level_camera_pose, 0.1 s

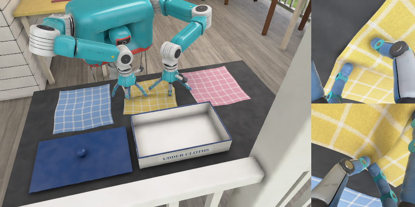R -146 697 803, 0 100 -2, -4 -2 -100, 0, tips 0 4 121, 79 0 121, 0 17 122, -75 0 122. L 50 703 837, 0 100 -2, -5 -2 -100, 41, tips 0 23 126, 96 0 109, 0 -31 123, -96 0 109. Base. Camera 719, -2 69 73, 100 3 0
R464674451500600498496498400000t500500500i500500500m500500500r500500500 L512676459500600498495498400041t500500500i500500500m500500500r500500500 B500500500

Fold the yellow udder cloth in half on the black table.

Rt500510493m500483491 L513677460500600500495500400020t500478493m500501500
